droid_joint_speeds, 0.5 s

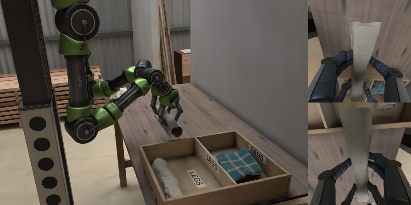R joints -18 -11 130 -8 -76 -162, 432 -107 156, 5 11 -99, -100 -2 -5, 30, tips 0 -23 146, 12 24 147, -12 23 147. L joints -36 -4 123 -20 -80 -145, 429 3 155, 5 -10 -99, 100 1 5, 28, tips 0 26 145, 12 -19 147, -12 -20 147. Torso joints 727. Base. Camera 84 -1230 685, 22 91 -35, 97 -25 -4

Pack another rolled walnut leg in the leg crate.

[0.00, 0.00, 0.00, 0.00, 0.00, 0.00, 0.88, 0.000, 0.000, 0.000, 0.000, 0.000, 0.000, 0.000, 0.000, 0.000, 0.00, 0.00, 0.00, 0.00, 0.00, 0.00, 0.89, 0.000, 0.000, 0.000, 0.000, 0.000, 0.000, 0.000, 0.000, 0.000, 0.000, -0.011, -0.280, 0.000]
